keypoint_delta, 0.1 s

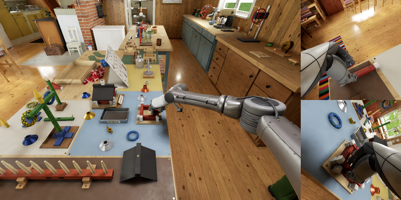R 45 589 633, 1 92 40, -100 4 -6, 13, tips 16 36 134, 25 66 135, 7 65 135, -11 46 60. L -890 590 284, 9 96 25, 100 -8 -1, 27, tips 15 -29 134, 25 -73 136, 6 -72 136, -11 -43 71. Base. Head 0 38. Camera 646, 0 62 79, 100 0 0

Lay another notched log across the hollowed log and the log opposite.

R500500500487500499513499501t501514496i499494498m500493497r500499501 L505510495504499503495499502m500500500r500500500 B500500500 E500500
